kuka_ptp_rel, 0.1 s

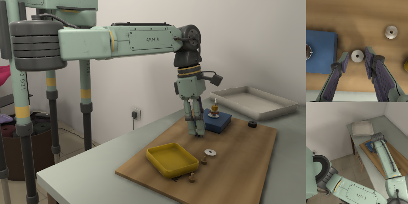R joints 55 95 -85 129 81 -84 -113, 664 74 41, 30 4 -95, 14 -99 0, 35. Torso joints 591. Base. Camera 917 -552 348, -52 78 -35, 82 58 7

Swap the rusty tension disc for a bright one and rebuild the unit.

PTP_REL {A1 -0.03, A2 0.87, A3 2.09, A4 -0.49, A5 2.01, A6 -1.06, A7 -0.45}
